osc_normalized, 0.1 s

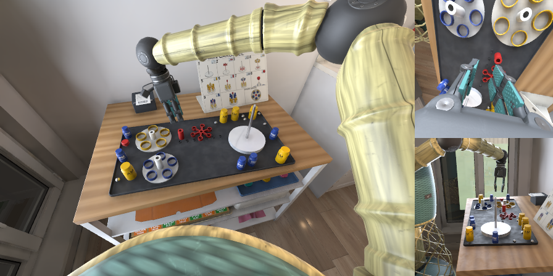R 591 292 972, 1 -20 -98, 90 44 -8, 33. Camera 128 23 1372, 67 20 -71, 29 -96 0

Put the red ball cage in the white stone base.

[0.060, -0.018, -0.064, -0.020, -0.003, -0.093, 0.41]
